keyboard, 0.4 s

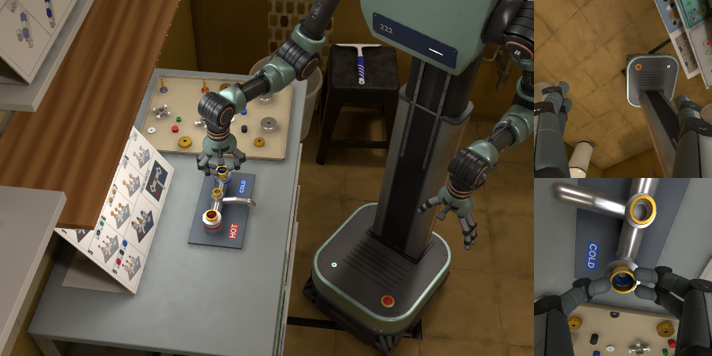R -133 1320 1152, 0 100 1, -99 0 -15, 25, tips 0 -22 130, 12 19 130, -12 20 131. L 452 1322 963, -1 100 2, -72 -2 70, 126, tips 0 75 145, 12 -74 147, -12 -74 147. Base. Camera 2244, 0 76 65, 100 1 0

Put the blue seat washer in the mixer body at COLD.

R> d1 r14 w30 q5 x1 thumb 0 1 -1
